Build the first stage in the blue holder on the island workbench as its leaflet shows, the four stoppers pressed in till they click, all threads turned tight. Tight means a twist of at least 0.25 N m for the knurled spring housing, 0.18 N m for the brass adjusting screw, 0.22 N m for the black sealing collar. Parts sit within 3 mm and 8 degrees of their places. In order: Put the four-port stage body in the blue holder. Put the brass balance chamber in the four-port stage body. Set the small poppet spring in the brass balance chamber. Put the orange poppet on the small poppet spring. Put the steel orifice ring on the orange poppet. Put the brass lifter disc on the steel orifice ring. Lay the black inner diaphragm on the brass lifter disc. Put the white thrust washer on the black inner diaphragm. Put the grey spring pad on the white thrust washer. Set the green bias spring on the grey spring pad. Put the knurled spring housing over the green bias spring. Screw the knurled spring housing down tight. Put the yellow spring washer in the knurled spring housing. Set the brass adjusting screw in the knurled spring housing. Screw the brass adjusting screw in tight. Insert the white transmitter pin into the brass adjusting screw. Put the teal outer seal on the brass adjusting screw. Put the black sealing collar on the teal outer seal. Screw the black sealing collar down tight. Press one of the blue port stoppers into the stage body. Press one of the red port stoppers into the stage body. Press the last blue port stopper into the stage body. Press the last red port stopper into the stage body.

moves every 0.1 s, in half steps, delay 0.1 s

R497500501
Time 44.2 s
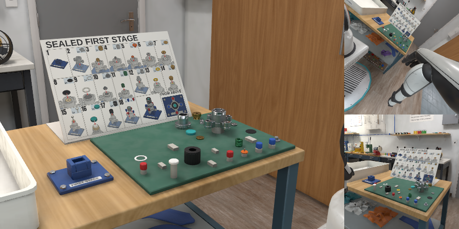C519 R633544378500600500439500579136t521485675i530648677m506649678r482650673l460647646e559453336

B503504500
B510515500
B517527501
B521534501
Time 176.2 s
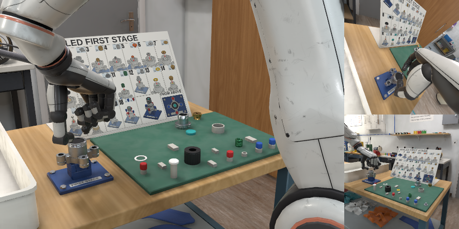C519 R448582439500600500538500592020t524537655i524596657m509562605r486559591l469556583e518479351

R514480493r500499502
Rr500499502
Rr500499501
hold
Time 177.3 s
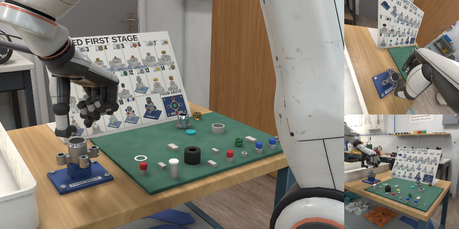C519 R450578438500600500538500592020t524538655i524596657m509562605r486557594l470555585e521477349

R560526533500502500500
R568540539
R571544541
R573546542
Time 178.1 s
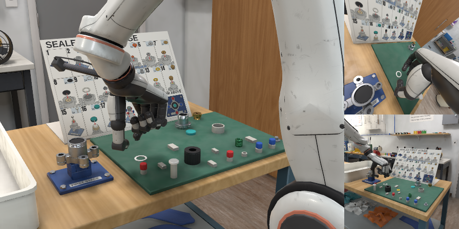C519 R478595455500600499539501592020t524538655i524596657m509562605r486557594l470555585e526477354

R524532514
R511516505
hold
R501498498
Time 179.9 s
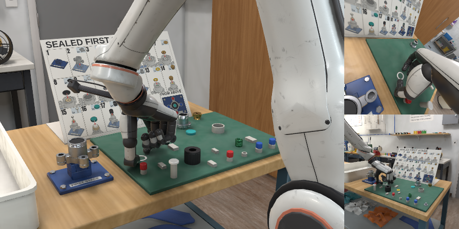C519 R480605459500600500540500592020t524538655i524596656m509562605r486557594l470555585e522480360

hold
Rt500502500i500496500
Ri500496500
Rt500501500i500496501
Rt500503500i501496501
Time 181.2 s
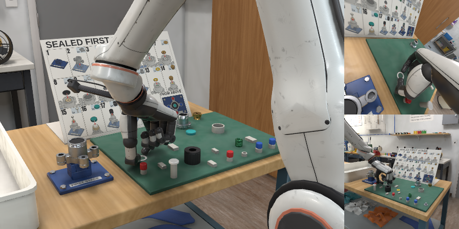C519 R480605459500600500540500592010t524543654i525588656m509561600r486557589l470556580e522480360

Rt500503499i500497499m500500496r500501496l500501497
Rt500502499i500498499m500502498
Rt500503499i500497499r499502499
hold
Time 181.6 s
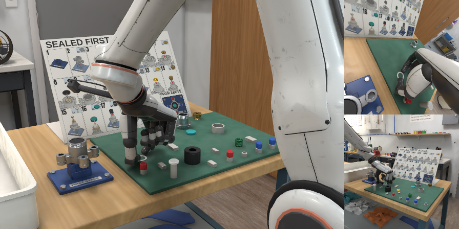C519 R480605459500600500540500592011t524543655i525588656m509563594r486558584l470557576e522480360

Rr499502499
Rt501504499i501496499m500500499l500501499
R503502499m500500498r500501498
Rl500501499
Rm500500498r500501498
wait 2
R501480498
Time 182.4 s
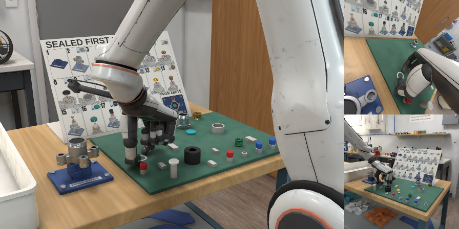C519 R480605459500600500540500592011t525543655i525588656m509563592r486560582l469559575e522480360

R498460496
R490434491
R478422483
R457420471
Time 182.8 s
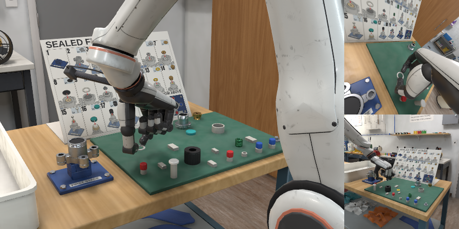C519 R478595458500600501540499592011t525543655i525588657m509563592r486560582l469559575e525478356

R440432460
R427450451
R421466445497498501500
R421478445
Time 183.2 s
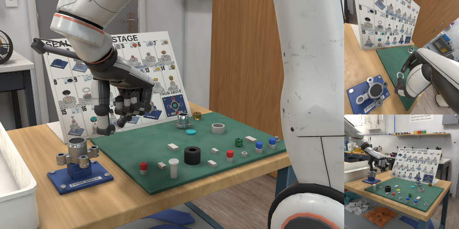C519 R465582449500600501540499592011t525543655i525588657m509563592r486560582l469559575e526477350

R425484450
R442496461
R463508475
R483510489499498502500
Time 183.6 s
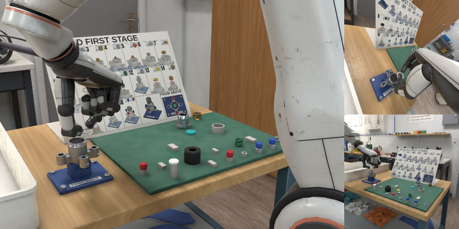C519 R451580439501600501539499592011t525543655i525588657m509563592r486560582l469559575e521478349

hold
hold
hold
hold
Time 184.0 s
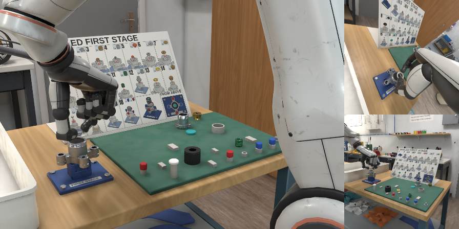C519 R449581438500600500539500592011t525543655i525588657m509563592r486560582l469559575e520478350

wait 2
R496504499
R490510501
R492512502
R499508502
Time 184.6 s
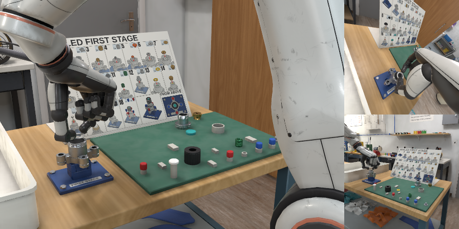C519 R448582438500600500539500592011t525543655i525588657m509563592r486560582l469559575e519478350

R503506499
R503506499
hold
hold
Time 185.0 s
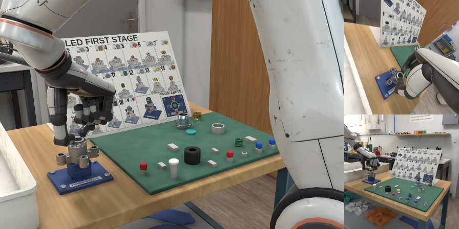C519 R447584439500600500538500592011t525543655i525588657m509563592r486560582l469559575e518479351

hold
Rt500502499i500498499
Rt500499500i500499500
Ri500501500
Rt500498500i500502500
Rt500497500i500504500
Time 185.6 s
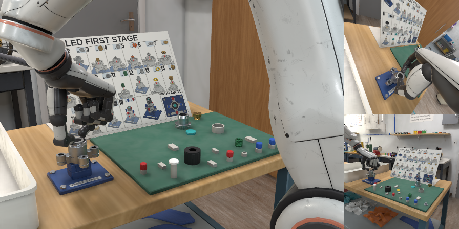C519 R447584439500600500538500592011t525543655i525587657m509563592r486560582l469559575e518479351

Rt500497500i500504500
Rt500495500i499509500m500499505r500498503l501498503
Rt499496500i498508500m500500508r500497505l501498505
Rm500499510r500499504l500500505
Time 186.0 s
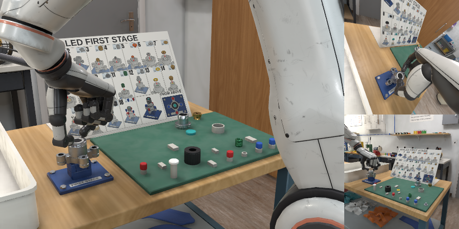C519 R447584439500600500538500592017t525539655i525593656m509562593r486560582l469558575e518479351

Ri499500500m499500508r500500503l500500504
R503492499i500498500r500500503
R504480498t500501500m500500503l500500502
R507470497r500500503l500500502
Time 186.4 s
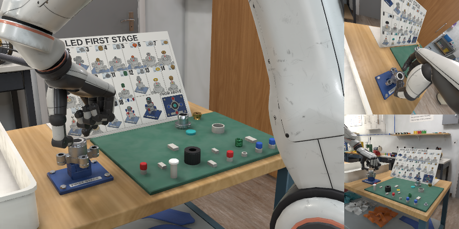C519 R447584439500600500538500592022t524536655i524597657m509562604r486558588l469557581e518479351

R513472495m500500501r500500503
R516480494r500500503
Rr500500503l501499501
Rr500499502
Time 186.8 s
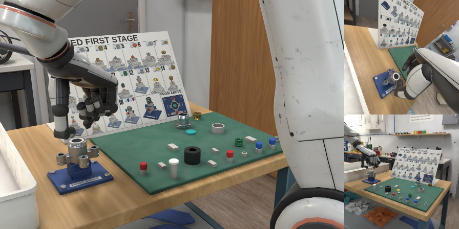C519 R449579438500600500538500592021t524537655i524597657m509562605r486558592l469557583e521477349

Rl501499501
Rl501499501
hold
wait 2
R514490504t501505500i501495500
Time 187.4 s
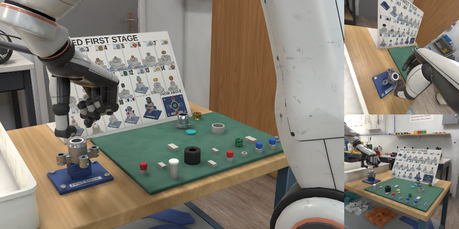C519 R450579438500600500538500592021t524537655i524597657m509562605r486557594l470555585e521477349

R531482511500496500500
R559488523500492500500t500504500i500495500
R584500533500490500500
R598510537500488500500t499498499i500498499
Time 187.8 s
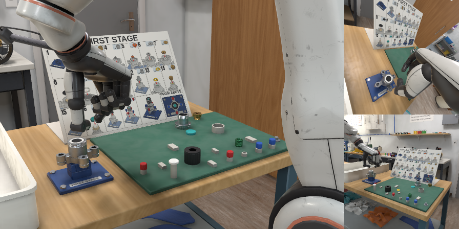C519 R458577441500600500535500594014t525542655i524592657m509562605r486557594l470555585e526476347

R600514538500488500500t500501498i501496498m500500496r500501496l500501497
R600516538502488501500t500501500i500499500m500500501r500501500l500501500
R600516538503488499500t500501500i500498500m500500501r499500500l501500500
R600516538503488499500t500501501i499501501r500500502l500499502
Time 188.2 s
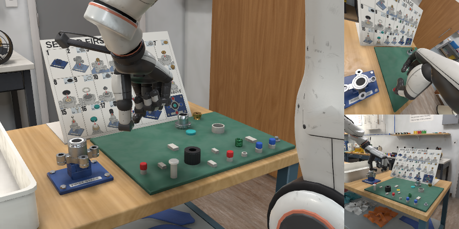C519 R479580450500600499525501597012t524542654i525590656m509561604r486558593l470556583e535475343

R599514540503488499500m500501501
R601516539503488499500i500501500
R600514538503488499500
R600516538501488498500
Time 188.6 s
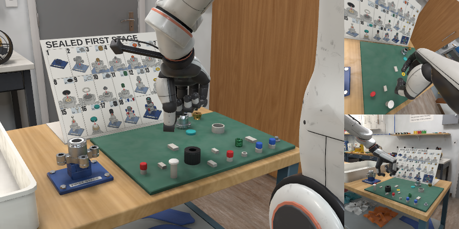C519 R501584458499600499515501599012t524543655i525591657m509562605r486557594l469555585e539474340

R600516541502488497500
R600516541504490498500
R600514538503490499500
R594514536501488498500
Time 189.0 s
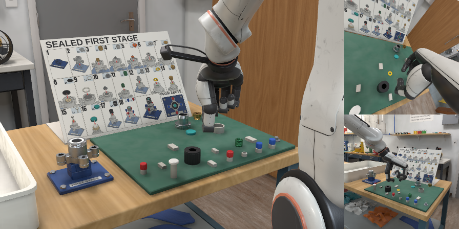C519 R524588468499600499505501600012t524543655i525591656m509562605r486557594l469555585e540474345

R591514537501488498500
R587514535503490499500
R587512532503490499500
R589514533502490497500
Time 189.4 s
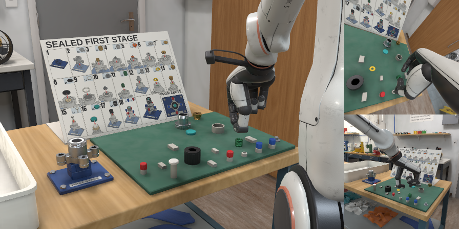C519 R541591475499600499497501600012t524543655i525591656m509562605r486557594l469555585e542475351

R594516536502488497500
R595518538501488498500
R594518536501488498500
R578520531501490498500
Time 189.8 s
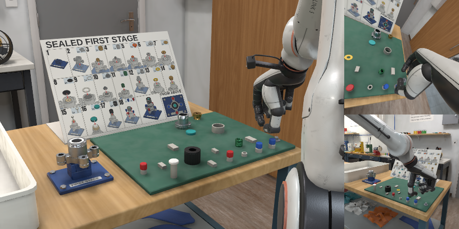C519 R561595483500600499488501599012t524543655i525591656m509562605r486557594l469555585e548479362

R556524521503494499500
R531522511
R511510502
R501500498501500498500
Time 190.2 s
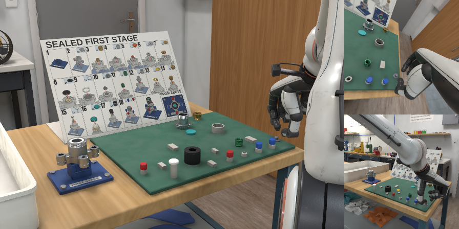C519 R572600488499600500483500599012t524543655i525591656m509562605r486557594l469555585e554483371

hold
hold
R497498498
hold
hold
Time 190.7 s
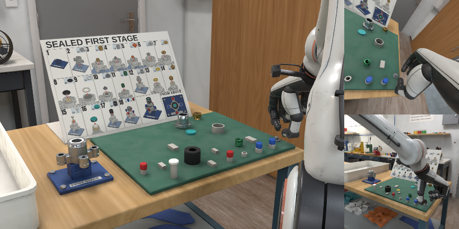C519 R572600488500600500483500599012t524543655i525591656m509562605r486557594l469555585e554483371

hold
hold
hold
R497498498
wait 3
